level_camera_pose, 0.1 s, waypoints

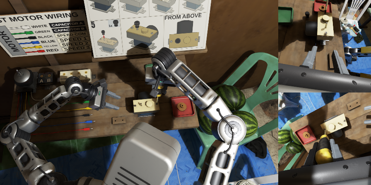R 79 851 401, 1 100 -2, -99 1 11, 29. L -97 972 392, 73 68 -5, -8 0 -100, 40. Base. Camera 1860, 0 91 41, 100 0 0
R520713350501600498401501511029 L476743348573568495492500400040 B500500500

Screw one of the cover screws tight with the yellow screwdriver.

R520713350500600498419501558019
